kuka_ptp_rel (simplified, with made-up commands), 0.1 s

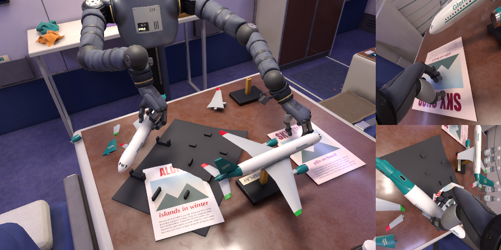R joints 75 7 -54 56 51 -88 -33, 681 -75 878, 8 -46 -88, 43 82 -39, 31, tips 16 21 125, 24 68 126, 7 67 125, -10 43 55, -22 42 50. L joints 67 37 -71 45 38 -52 57, 742 449 749, 9 6 -99, -81 -57 -11, 29, tips 14 -25 125, 23 -69 125, 6 -70 125, -10 -40 66, -21 -39 59. Torso joints 588. Base. Camera 1431 -60 1444, -77 12 -62, 20 98 -7

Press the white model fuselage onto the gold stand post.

R: PTP_REL {A1 0.00, A2 0.01, A3 -0.01, A4 0.10, A5 -0.01, A6 -0.04, A7 0.06}
R: GRIP(16.0)
R: SET_thumb({thumb_x 2.1, thumb_y 0.0, thumb_z 0.4})
R: SET_middle({middle_x 0.4, middle_y 0.9, middle_z 1.0})
L: PTP_REL {A1 -0.02, A2 0.07, A3 0.02, A4 0.11, A5 0.00, A6 -0.02, A7 0.03}
L: GRIP(32.5)
